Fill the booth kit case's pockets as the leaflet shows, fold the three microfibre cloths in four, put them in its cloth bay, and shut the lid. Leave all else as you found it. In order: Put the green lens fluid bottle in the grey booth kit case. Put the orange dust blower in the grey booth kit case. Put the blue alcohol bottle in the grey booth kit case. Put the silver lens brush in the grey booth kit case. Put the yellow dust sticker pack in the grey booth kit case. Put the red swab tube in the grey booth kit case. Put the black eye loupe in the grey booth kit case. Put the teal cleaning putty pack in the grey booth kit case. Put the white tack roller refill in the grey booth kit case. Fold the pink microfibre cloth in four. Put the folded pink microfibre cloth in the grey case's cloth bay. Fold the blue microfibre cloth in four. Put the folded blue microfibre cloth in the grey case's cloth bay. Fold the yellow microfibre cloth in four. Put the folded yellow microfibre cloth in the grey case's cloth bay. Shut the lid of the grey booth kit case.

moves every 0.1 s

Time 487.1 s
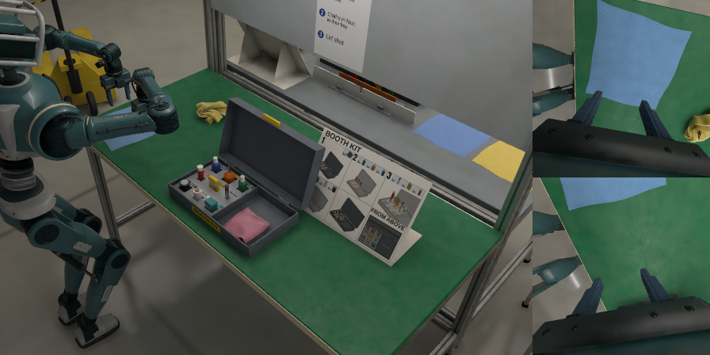C541 R392786656500600500576500564066e421727588 L353786701500600500576500565066e284729730

B501533498
B500533498
B500531498
B500530498
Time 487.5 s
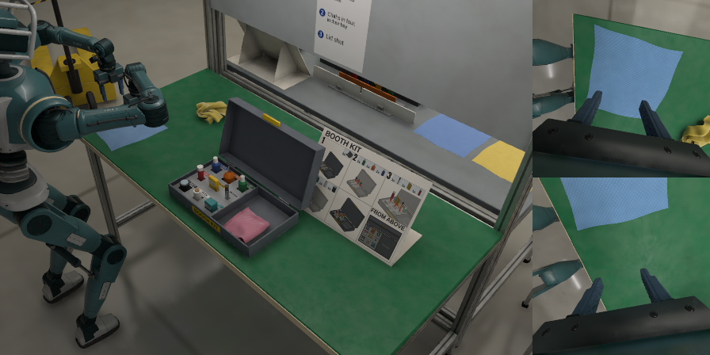C541 R383786666500600500577500564066e412727597 L344786711500600500577500564066e275729740

B500528498
B500527498
B500525499
B500524499
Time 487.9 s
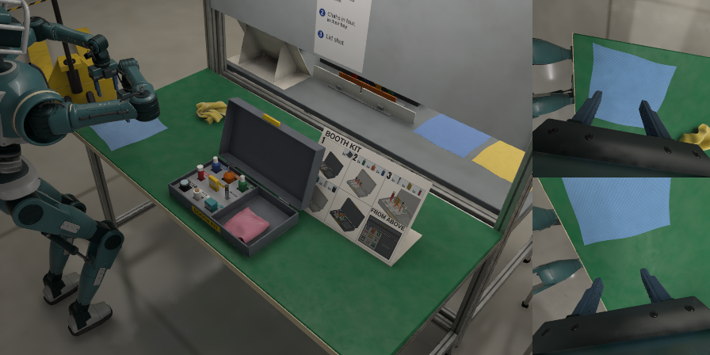C541 R377786673500600500577500564066e404727604 L338786718500600500577500564066e268729749

B500522499
B501521499
B501519499
B500517499
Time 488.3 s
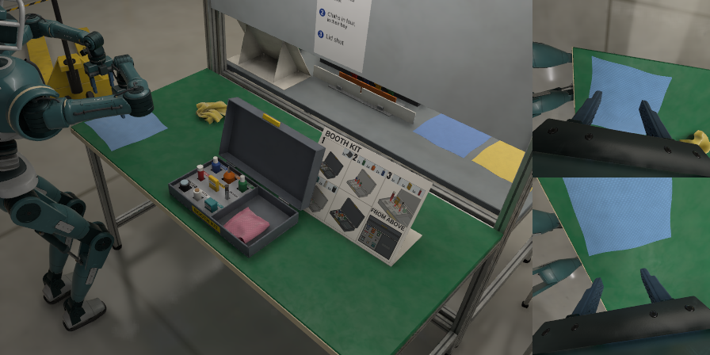C541 R371786679500600500577500563066e398727611 L332786724500600500577500564066e262729755

B500515499
B500514499
B500512499
B500510499
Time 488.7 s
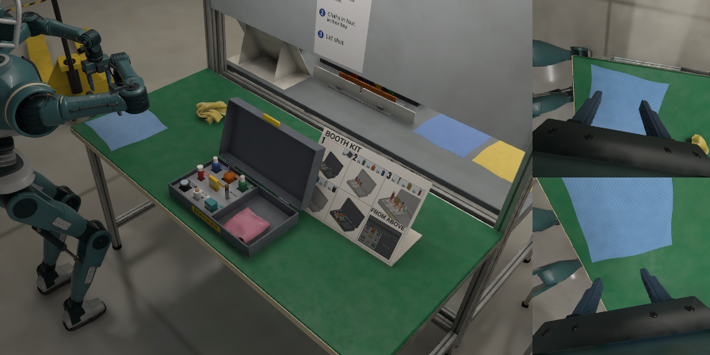C541 R366786684500600500578500563066e394727615 L328786729500600500577500564066e259729759

B500508500
B500507500
B500505500
hold
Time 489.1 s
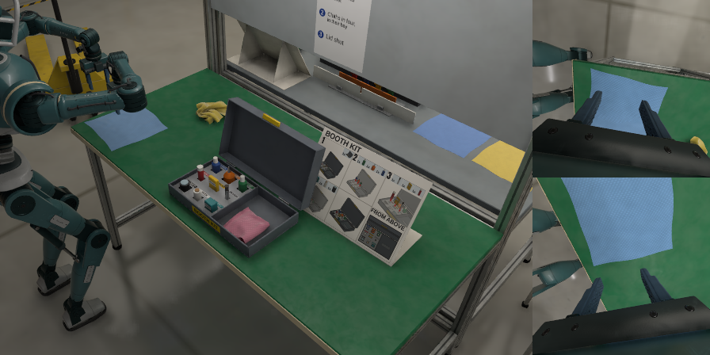C541 R364786686500600500578500563066e392727617 L326786731500600500577500564066e257729762

hold
hold
hold
hold
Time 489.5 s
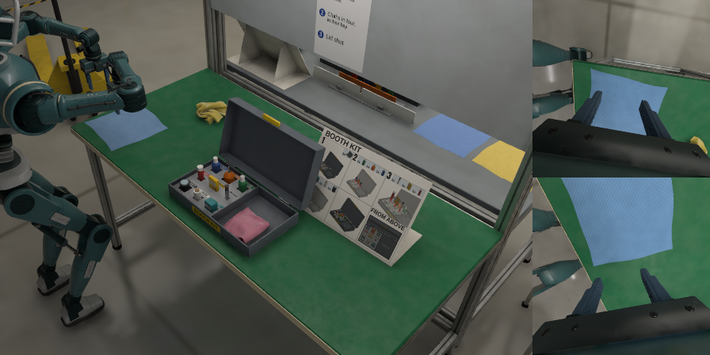C541 R364786686500600500578500563066e392727617 L326786731500600500577500564066e257729762

R504516503 L506516502
R509532506 L511532504
R511540507 L514541505
R511539507 L515540505
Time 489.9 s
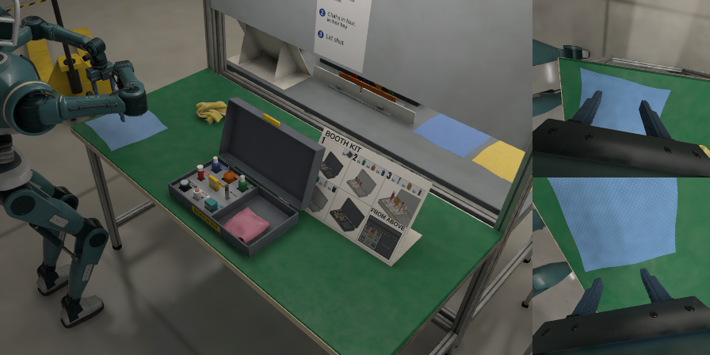C541 R368798689500600499578501563066e392732618 L330799733499600500577501564066e260735761

R510539506 L514539504
R510538506501500499500 L513538504
R506533505 L509533502
R501527502 L504528500
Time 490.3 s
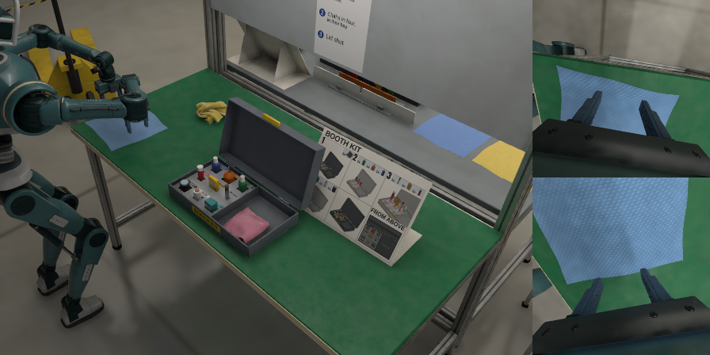C541 R371813691500600500577500563066e391740621 L335813734500600500577500563066e265742758

R499524501 L501524499
R499523501 L500523499
R499516501 L501516499
R500508500 L501508499
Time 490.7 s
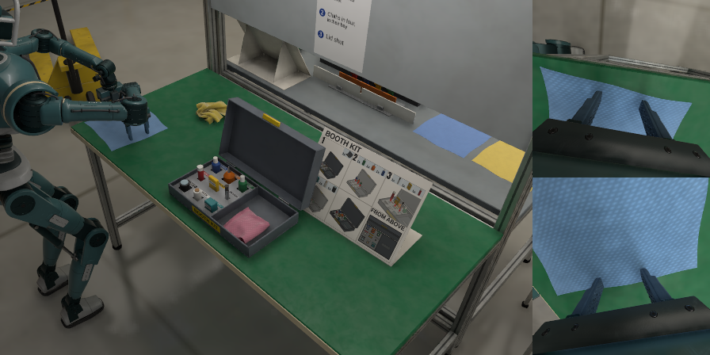C541 R370821691500600500577500563066e390745622 L335821734500600500577500564066e266747757

R500503500 L500504500
R500504500 L500504500
R500504500 L500504501
R500504500 L500504500
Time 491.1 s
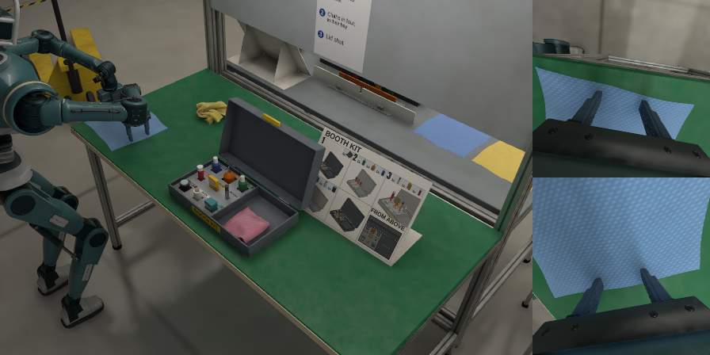C541 R370823691500600500577500563066e390745622 L335823734500600500577500564066e266748757

hold
hold
R500501500500500501495 L500502500500500500495
hold
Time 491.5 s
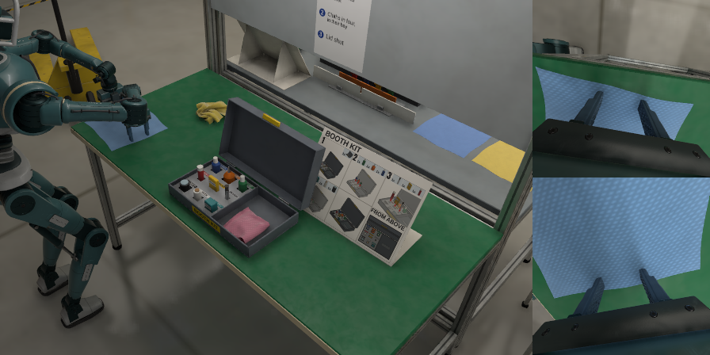C541 R370823691500600500577500563061e390746622 L335823734500600500577500564061e266748757

R500501500500500500497 L500502500500500500497
hold
hold
R500501500500500501495 L500502500500500500495
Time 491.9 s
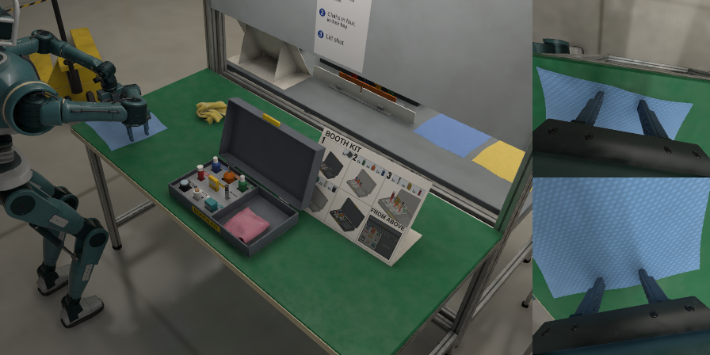C541 R370823691500600500577499563056e390746622 L335823734500600500577500564055e266748757

hold
R500501500500500500497 L500502500500500500497
hold
hold
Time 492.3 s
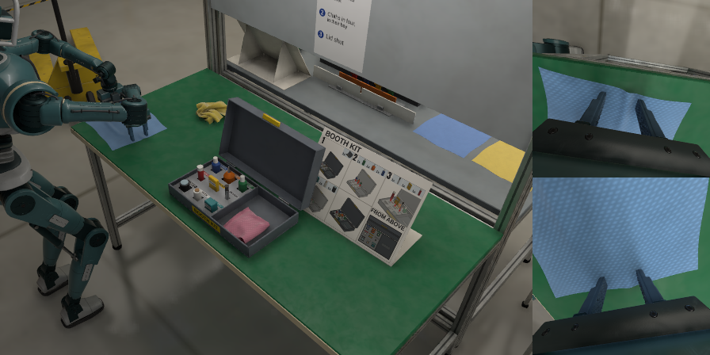C541 R370823691500600501577499563052e390746622 L335823734500600500577500564052e266748757

R500501500499500500495 L500502500500500500495
hold
hold
hold
R499501500500500501495 L500502500500500500495
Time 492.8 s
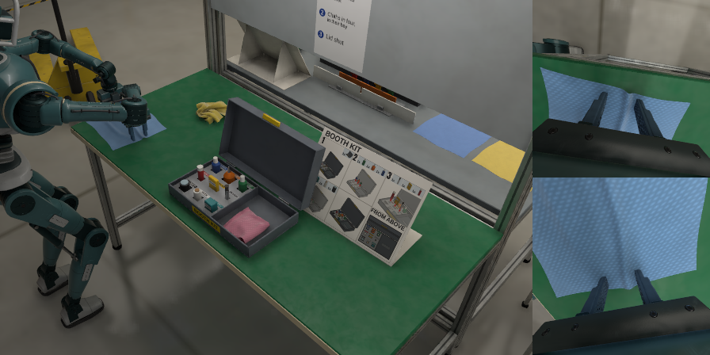C541 R370823691501600500577500563047e390746622 L336823734500600500577500563048e266748757

hold
L500502500500500500497
R500501501500500500500
R500501501500500500495 L500502500500500500495
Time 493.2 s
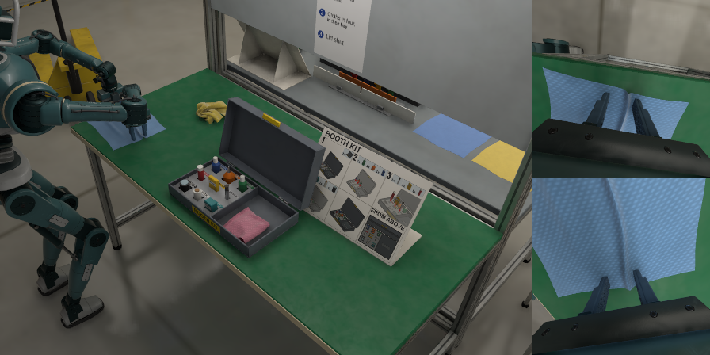C541 R370823691500600500577500563042e390746622 L336823734500600500577500563041e266748757

hold
R499501500500500500497
hold
R500501500
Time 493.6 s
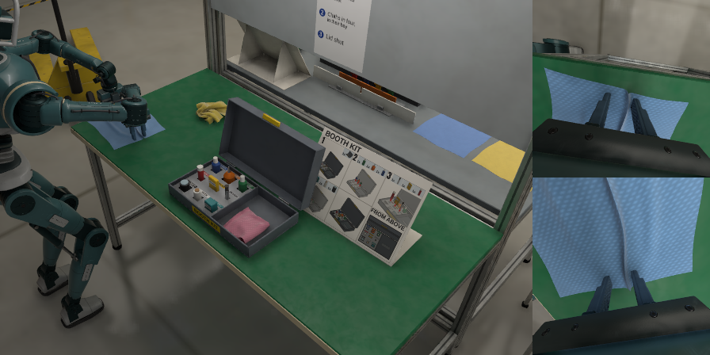C541 R370823691501600500577499563035e390746622 L336823734500600500577500563036e266748757

R500501500500500501495 L500502500500500500495
hold
L500502500500500500497
hold
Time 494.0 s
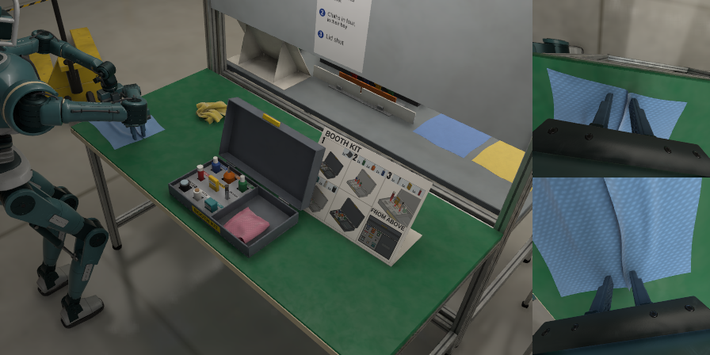C541 R370823691500600500577500563030e390746622 L336823734500600500577500563029e266748757

R500501500500500500495 L499502500500500500495
hold
R500501500500500500497 L500502500500500500497
hold
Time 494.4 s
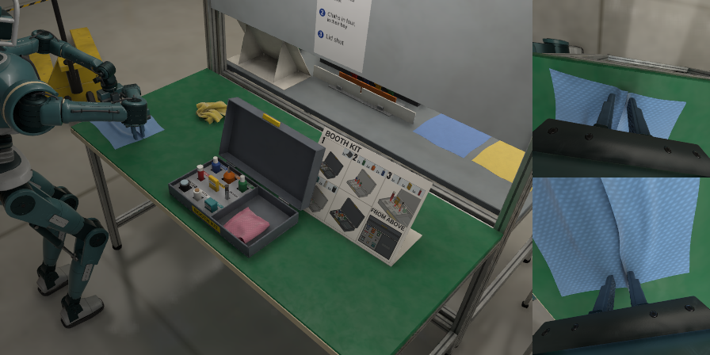C541 R370823691500600500577500563022e390746622 L336823734500600500577499563022e266748757

R500501500500500500495 L500502500500500500495
hold
hold
R500501501500500500495 L500502500500500500495
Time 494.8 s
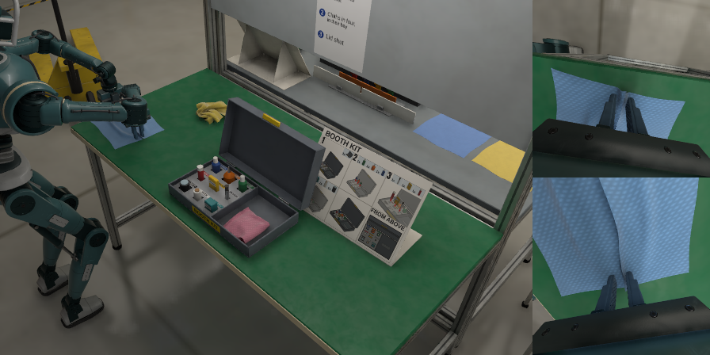C541 R370823691501600500577499563018e390746622 L336823733500600500577499563018e266748757

hold
R500501500500500501497 L500502500500500500497
hold
hold
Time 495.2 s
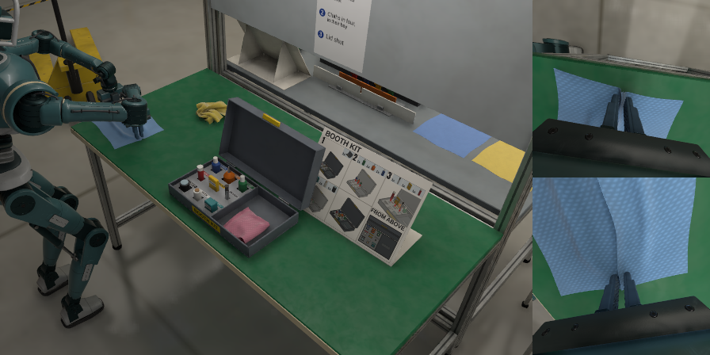C541 R370823691500600501577500563011e390746622 L336823733500600500577499563011e266748757

hold
R499501500499500500497 L500502500500500500497
hold
hold
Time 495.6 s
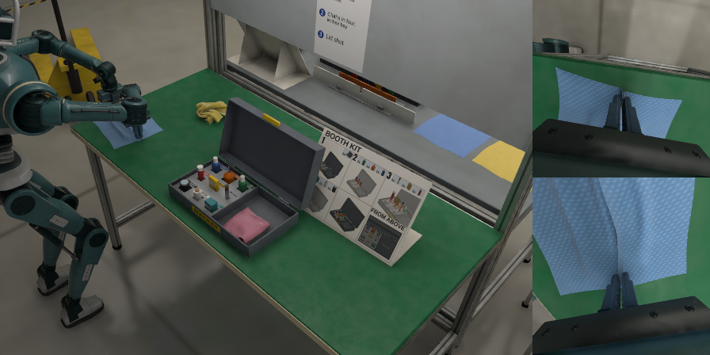C541 R370823691500600500577500563005e389746623 L336823733501600500577499563006e266748757

R500501500
R500501500500500500497 L500502500500500501497
hold
hold
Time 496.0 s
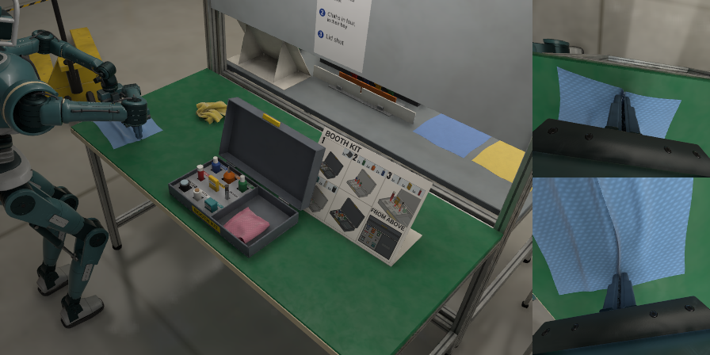C541 R370823691500600500577500563002e389746623 L336823733500600500577500563003e267748757

hold
hold
R500501500500500500505 L500502500499500500505
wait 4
R500500501 L500500500
R500498501 L500498500
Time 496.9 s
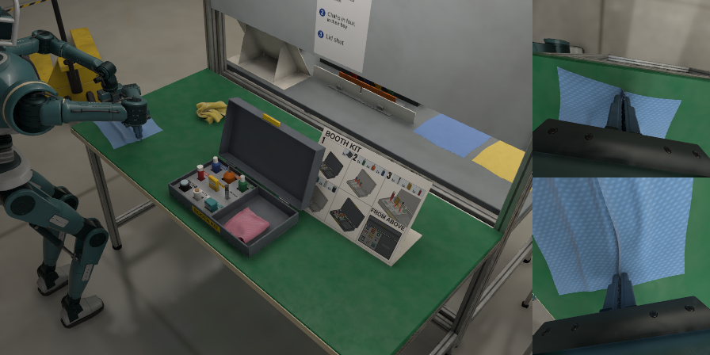C541 R370823691500600500577500563002e389746623 L336823733500600500577500563003e267748757

R501494501 L500495501
R502489502 L501490501
R503487502500499500500 L501487502500499500500
R503486503 L501486502
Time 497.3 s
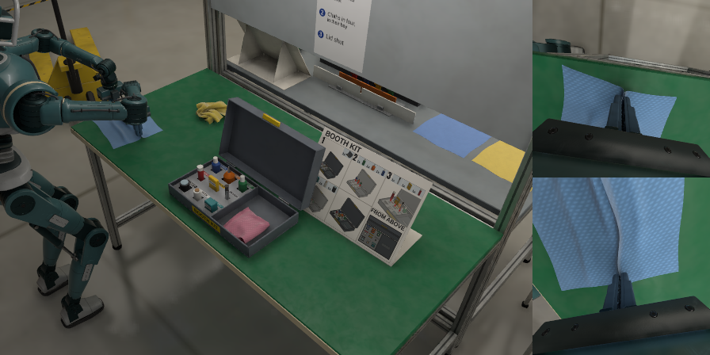C541 R370820692500600500577500563002e390744622 L336820734500600500577500563003e266746757

R503486503e501490502 L501486502500499500500
R503485503 L502485501
R503485502500499500500 L502486501500499500500
R502486502 L501486501
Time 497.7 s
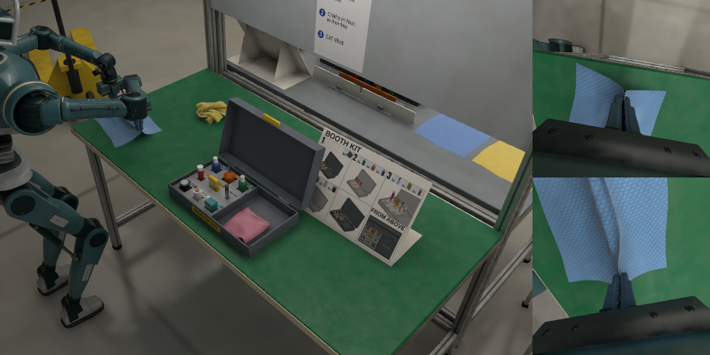C541 R372813693500600500577500564002e390740623 L337814734500600500576500564003e266744758

R502486502500499500500 L501485502500499500500
R503485503500499500500 L502485502
R503484503 L502485502
R503485503 L501484502500499500500
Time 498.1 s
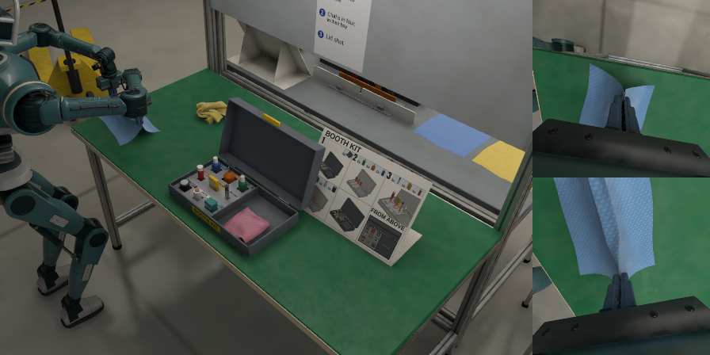C541 R373807694500600500576500565002e391737623 L337807735500600500576500565003e266741758

R503484503500499500500 L501484502
R503484503 L502484502
R503484503500499500500 L502484502500499500500e500489501
R503484502 L502484502
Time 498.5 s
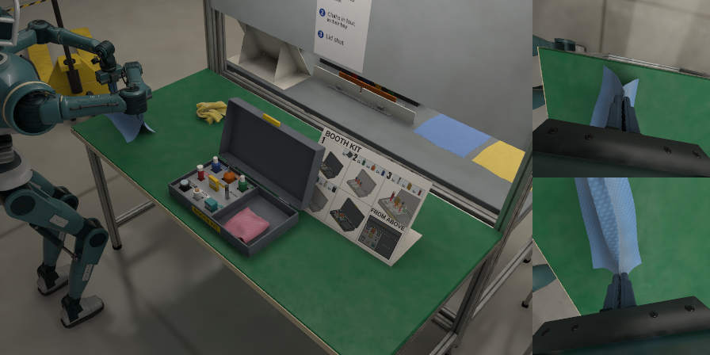C541 R374800695500600500575500566002e391734623 L338800736500600500575500566003e266737759

R503484502500499500500 L501484502
R503484503 L502484502500499500500
R502486503 L502486502
R502488502 L501488501
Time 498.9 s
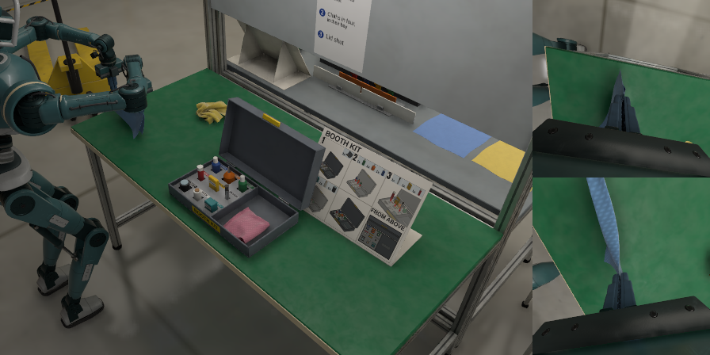C541 R375793696500600500574500567002e391732623 L339794737500600500574500567003e266734759

R502491501 L501491501
R501494501 L501494501
R500498501500499500500
hold
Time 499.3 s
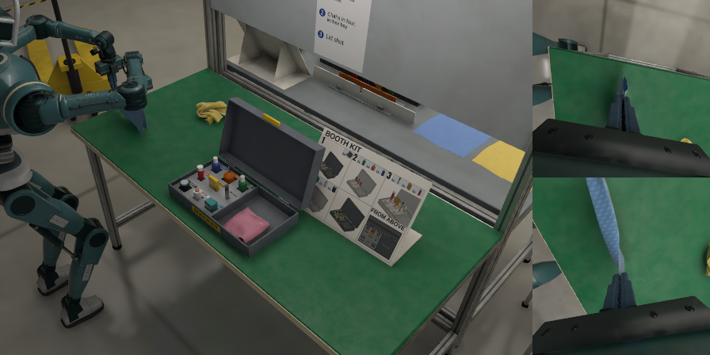C541 R376791697500600500574500567002e391730624 L339791737500600500574500567003e266733759

R500500500
hold
hold
hold
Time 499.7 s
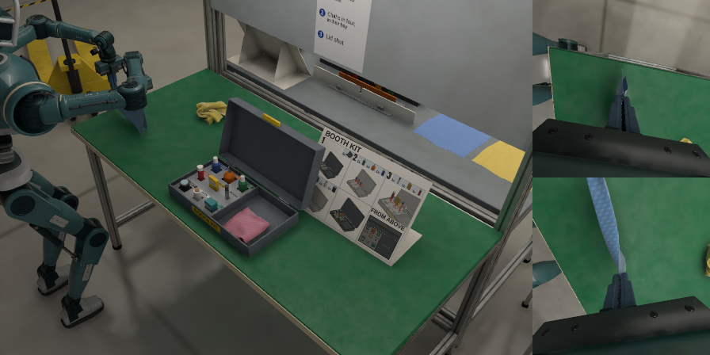C541 R376791697500600500574500567002e391730624 L339791737500600500574500567003e266733759

hold
hold
hold
hold
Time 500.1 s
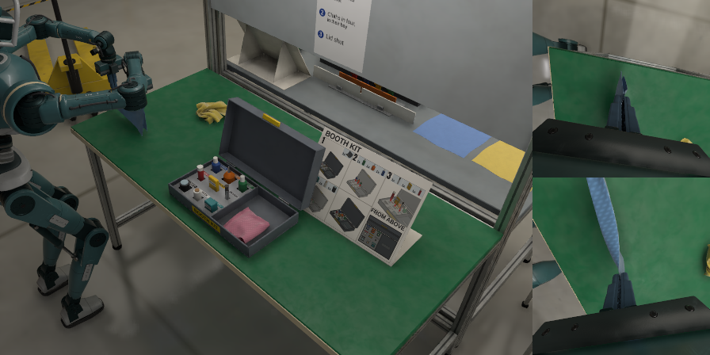C541 R376791697500600500574500567002e391730624 L339791737500600500574500567003e266733759

hold
hold
hold
R500501500 L500501499
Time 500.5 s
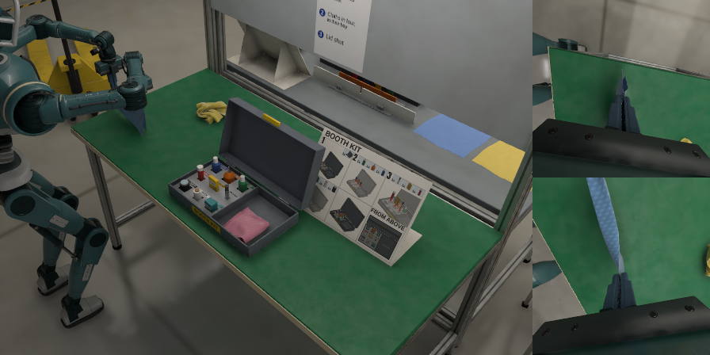C541 R376791697500600500574500567002e391730624 L339791737500600500574500567003e266733759

R499503500 L499503499
R499506499 L499506499
R499508499 L499508499
R498510498 L498510499
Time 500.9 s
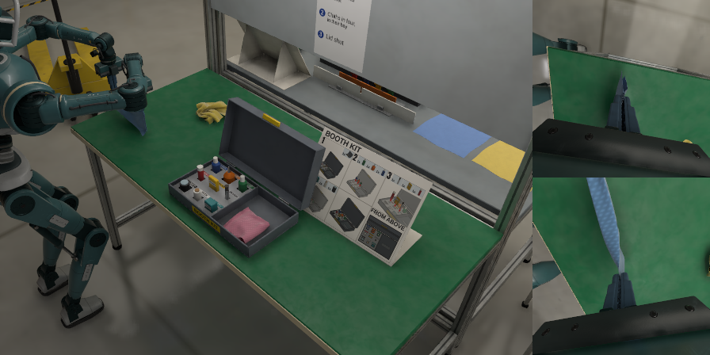C541 R375793697500600500574500567002e391731624 L339793737500600500574500567003e266734759

R497511497501500499500 L497511498501500499500
R496511496502500498500 L495512497502499498500
R495511495503501497500 L494511495503500497500
R493511494503500496500e502499492 L493511494503500496500
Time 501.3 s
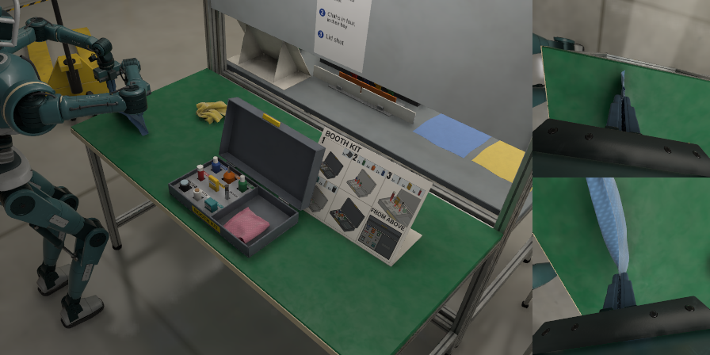C541 R374797695503600502574496567002e391733622 L337798736503600503574496567003e264736759

R492511493504500496500 L493511493504500496500
R491510492504500495500 L492511492504500496500
R491511491504500495500 L491511491504500495500
R491511491504500495500 L490511491504500495500
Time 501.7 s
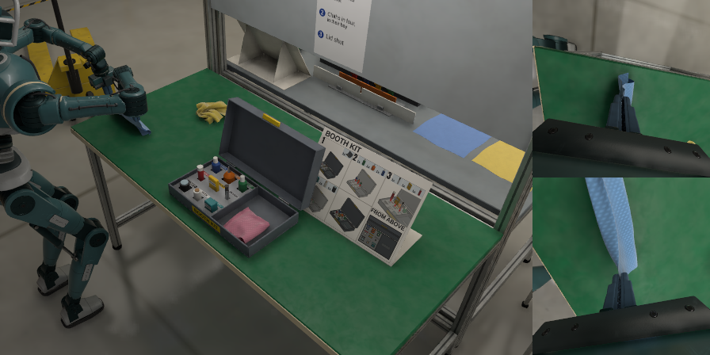C541 R370802692509599508573487567002e392734619 L334803732509599508574488567003e261737760

R490512491504500496500 L489512491504500495500
R489512491504500496500 L489512491504500495500
R489512490504500495500 L490512491505500495500
R489512490505500495500 L489512490505500495500
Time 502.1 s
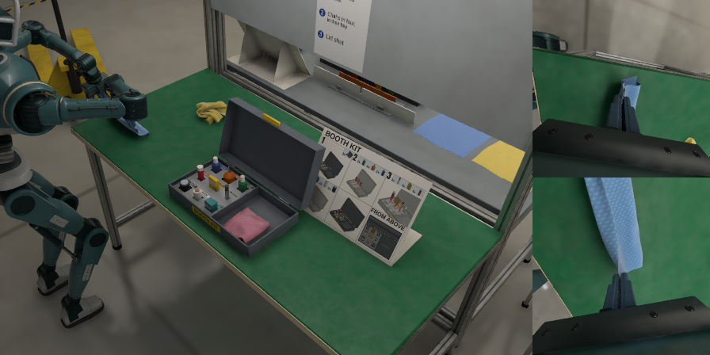C541 R366807688516598514572478566002e392736616 L329808728516598514572478566003e258740761

R489513489505500495500 L489513489505500495500
R488513489504500495500 L488513490505500495500
R488513489504500494500 L488513490505500495500
R488513490505500494500 L488513489504500495500
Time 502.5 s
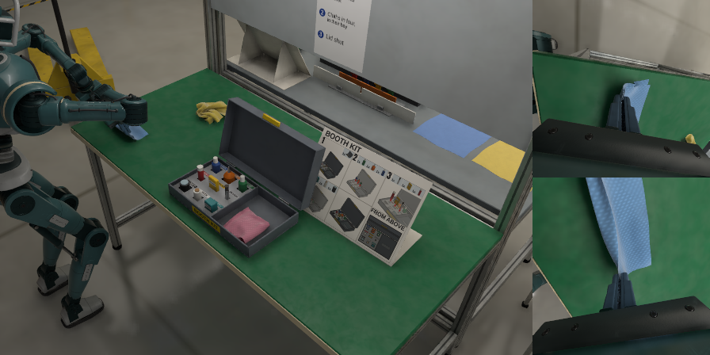C541 R362812684522595520570470564002e392740615 L325812725523595521571469564003e256744761

R488513489505500494500 L488512489504500495500
R488512489504500495500 L488512490505500495500
R488510490504501495500 L488511490505500495500
R490509491504501495500 L489509490504500495500
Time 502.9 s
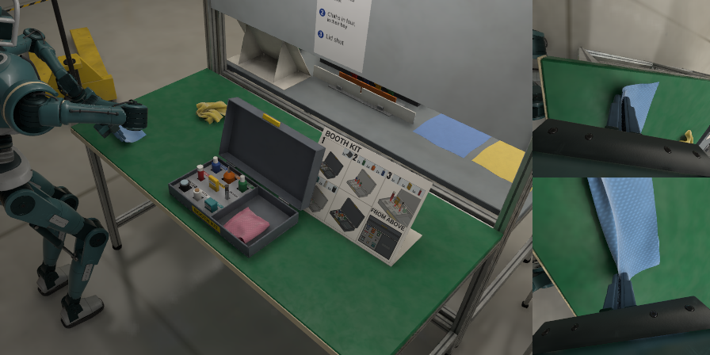C541 R356817679531591527568459561002e391746615 L319818719530591527568459561003e255749760

R491508492504500496500 L491507492504500496500
R494505494503500497500 L494505494503500497500
R496503496502500498500 L496503496502500498500e502502499
hold
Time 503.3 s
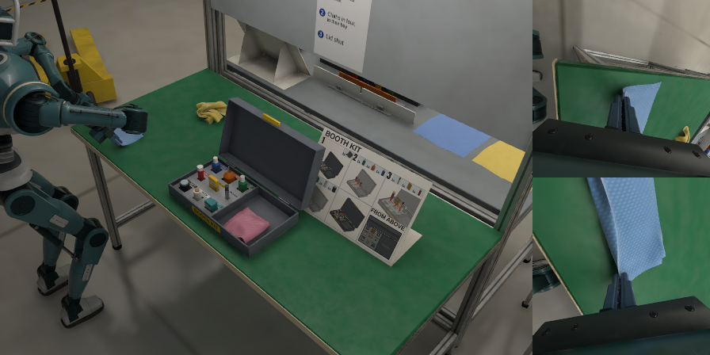C541 R353819676535588532566453559002e390749615 L316820717535588531565453560003e255752759

L500500500
hold
hold
R499500499
R498500499499500501500 L499500499499500501500
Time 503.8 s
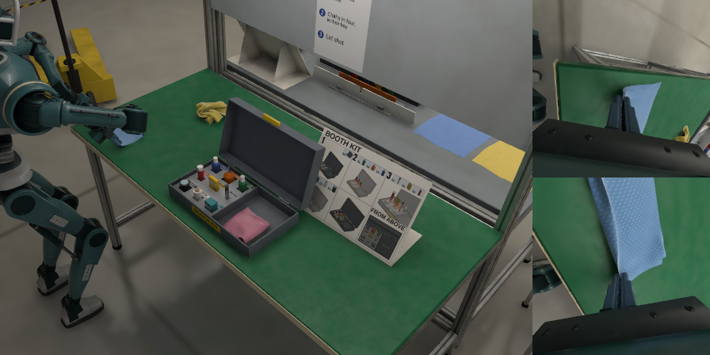C541 R353820676535588532565453559002e390749615 L316820717535588531565453559003e255752759

R497501497498500502500 L497501498498500502500
R496500496497500503500 L496500496498500503500
R495500495497500504500 L495500495497500504500
R494500495497500504500 L494500495496500504500
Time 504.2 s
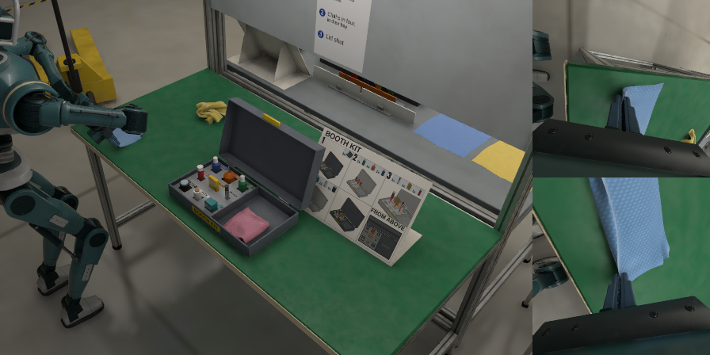C541 R351820675531591528567458561002e391749614 L315820715531591529567458561003e256751759

R494500495496500504500 L493500495496500504500
R493500495496500504500 L493500494496500504500
R493500494496500504500 L494500494497500504500
R493500494496500504500 L494501494497500504500
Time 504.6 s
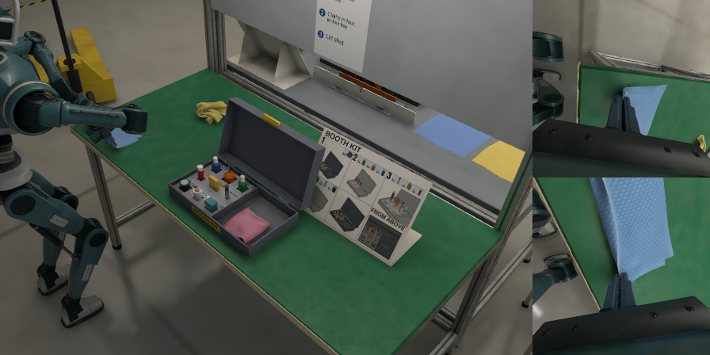C541 R348820672525594523570466563002e391749614 L312820713525594523570466563003e255751760

R494500494496500504500 L494500494496500504500
R494500494497500504500 L494500495496500504500
R494500495497500504500e501496500 L494500496496500504500
R495500495497500504500 L495500496497500504500
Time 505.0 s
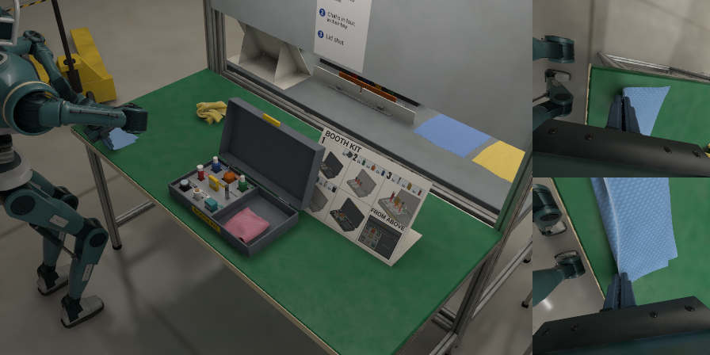C541 R346820670520596518571473565002e391748614 L309820710520596518571473565003e254751760

R497500497 L496500497
R498500498499500502500 L498500498499500501500
R499500499499500501500 L499501499499500501500
hold
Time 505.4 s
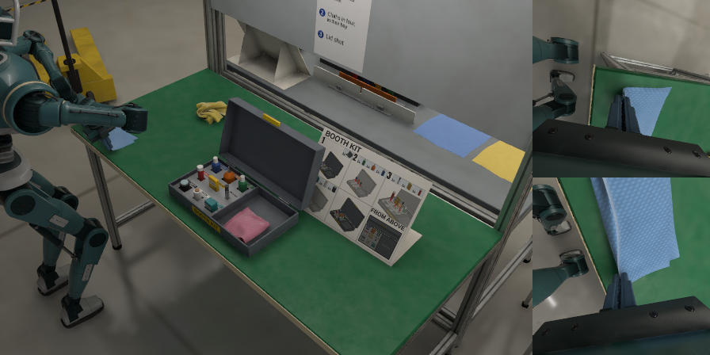C541 R345820669518597516572476565002e391747614 L308821710518597516572476565003e254750760

hold
hold
hold
R500500500500500500510 L500500500500500500510
R500500500500500500506 L500499500500500500506
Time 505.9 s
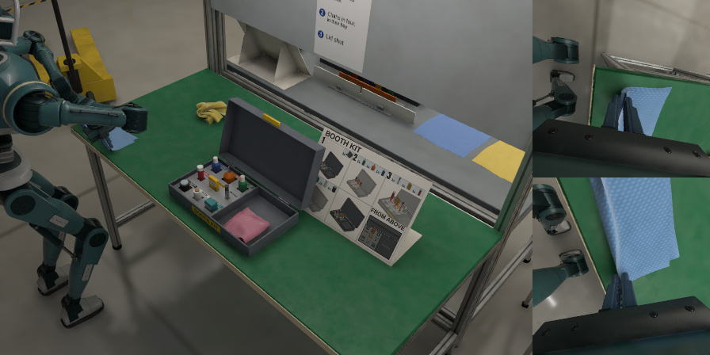C541 R345820669518597516572476565008e391747614 L308821710518597516572476565012e254751760

hold
hold
L500500500500500500497
hold
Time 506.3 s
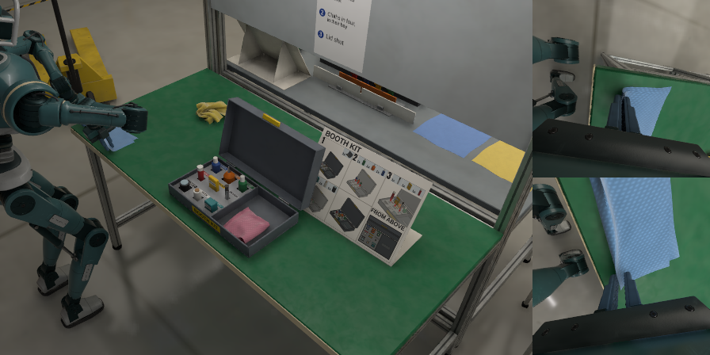C541 R345820669518597516572476565011e391747614 L308820710518597516572476565003e254750760

L500500500500500500506
hold
hold
L500500500500500500497
hold
